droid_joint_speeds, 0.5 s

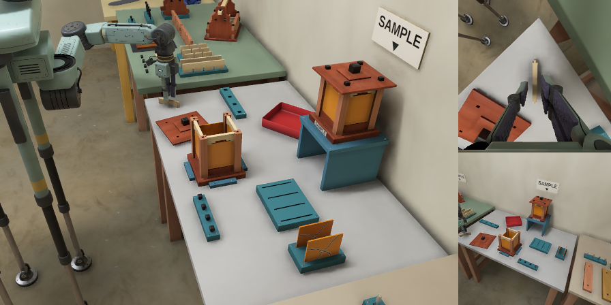R joints -85 97 79 120 -102 -96 4, 601 169 52, 0 0 -100, 64 77 0, 25. Torso joints 583. Base. Camera 374 -1323 859, 25 77 -59, 95 -30 2

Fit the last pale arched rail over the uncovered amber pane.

[0.00, -0.07, 0.09, 0.03, 0.10, 0.04, 0.01, 0.79, 0.000, 0.000, 0.000, 0.000]
